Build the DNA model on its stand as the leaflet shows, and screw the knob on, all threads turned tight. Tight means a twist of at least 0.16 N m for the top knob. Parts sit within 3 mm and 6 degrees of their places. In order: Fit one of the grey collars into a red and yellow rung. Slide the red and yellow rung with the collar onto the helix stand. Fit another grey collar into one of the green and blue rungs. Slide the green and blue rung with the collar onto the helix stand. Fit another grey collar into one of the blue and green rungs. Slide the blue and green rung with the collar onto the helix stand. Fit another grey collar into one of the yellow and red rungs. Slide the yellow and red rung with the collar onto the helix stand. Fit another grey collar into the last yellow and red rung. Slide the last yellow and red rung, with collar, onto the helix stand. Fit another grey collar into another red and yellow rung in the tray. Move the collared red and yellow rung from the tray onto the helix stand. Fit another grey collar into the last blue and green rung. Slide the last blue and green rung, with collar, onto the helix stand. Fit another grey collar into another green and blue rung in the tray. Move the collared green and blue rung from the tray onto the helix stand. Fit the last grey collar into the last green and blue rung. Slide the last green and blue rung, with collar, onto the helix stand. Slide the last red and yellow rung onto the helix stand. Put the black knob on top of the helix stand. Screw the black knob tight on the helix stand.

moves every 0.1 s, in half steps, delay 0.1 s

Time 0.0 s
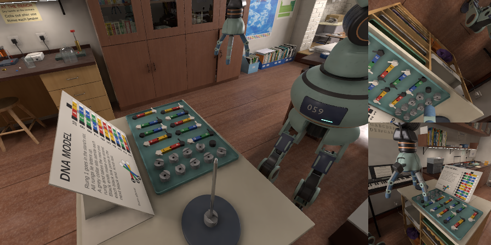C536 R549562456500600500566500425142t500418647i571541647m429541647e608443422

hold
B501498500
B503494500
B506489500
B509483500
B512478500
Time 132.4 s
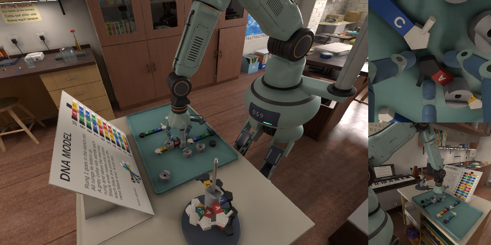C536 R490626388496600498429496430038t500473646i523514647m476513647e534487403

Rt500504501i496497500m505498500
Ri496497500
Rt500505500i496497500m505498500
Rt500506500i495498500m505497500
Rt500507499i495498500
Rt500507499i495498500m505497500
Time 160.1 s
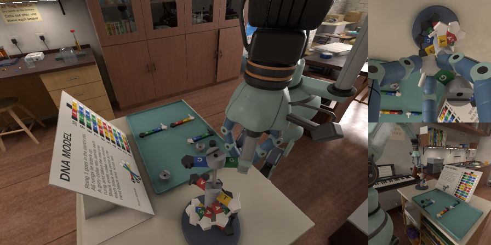C536 R525565307494600496401494485018t500482645i516509646m486508646e567475383

R500530500t501510495
R498546500t501510495i482489489
R500560500t501510496
R500558500t501510496
R500546500t501510496
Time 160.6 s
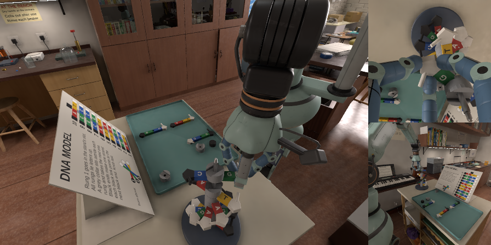C536 R525576307495600496401494485018t500482645i516509646m486508646e565478381

R500532500t501510495
R500518500t501510495
R500510500t501510495
R500506500t501510495
Rt501510495
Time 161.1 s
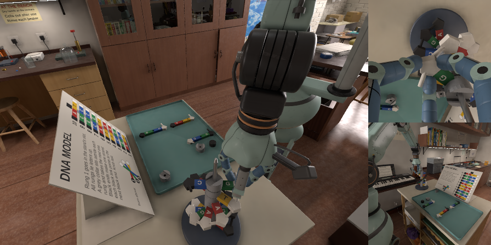C536 R525584307494600496401494485018t500482645i516509646m486508646e564480379

Rt501510495
Rt501510496
hold
Rt501508497i487491492m509498496
Rt500503499i495497498m503499499
R500498500t500499500i501501500m499501500
Rt500497500i502501500m497502500
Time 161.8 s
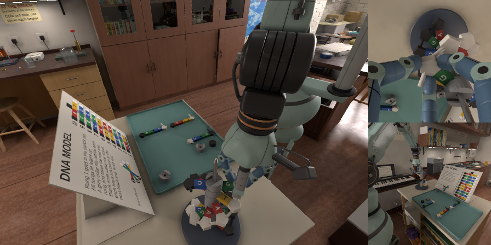C536 R525584307494600496401494485019t500482646i516509646m486508646e564481378

R500496500t500495500i504502500m496503500
R500490500t500488500i510506499m488507500
R502482500t500490501m490506501
R510472504500502500500t500494500i506504500m493504500
R517464509500504500500t500499500
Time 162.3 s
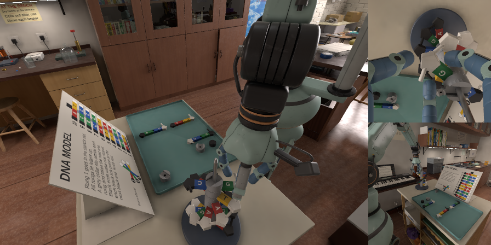C536 R525581307494600496401494485043t500470646i526515646m475514647e565480379

R520466526502510500500
R514472547502518498500
R500490573500526498500
R486512593501532496500
R477534598503534496500
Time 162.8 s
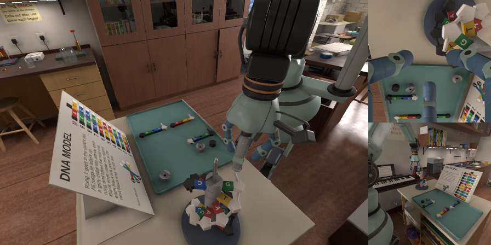C536 R528575320494600497400494502045t500470646i527516646m474515646e568471388

R471550597503534496500
R469564598503536496500
R470570594500534498500
R470574594500532498500
R470572594500532498500
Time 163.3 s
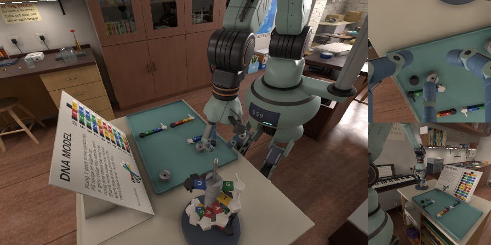C536 R520591347497600499406498534045t500470646i527516646m474515646e564468396

R470570592500532498500
R472572593500534498500
R474568583502530498500
R478564571502524498500
R485552550500516500500
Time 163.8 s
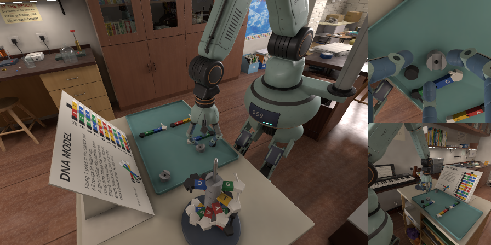C536 R512610371500600500420500560045t500470646i527516646m474515646e553473399

R491542531500512500500
R496526513
R499516504
hold
hold
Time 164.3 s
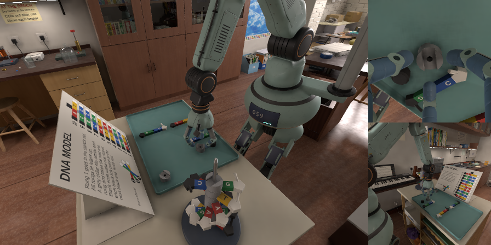C536 R511619377501600500425500566045t500470646i527516646m474515646e546479399

hold
R498510500
R498520500
R500526500
R500524500500500502500
R500514500
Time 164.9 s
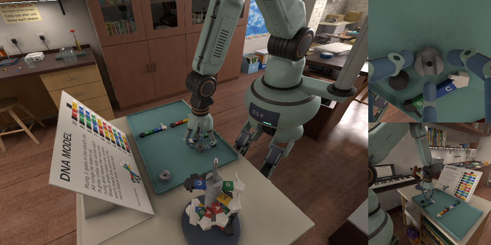C536 R510622377500600500425500566045t500470646i527516646m474515646e544481397

hold
hold
hold
Rt500504500i496497500m504498500
hold
Rt500504500i496497500
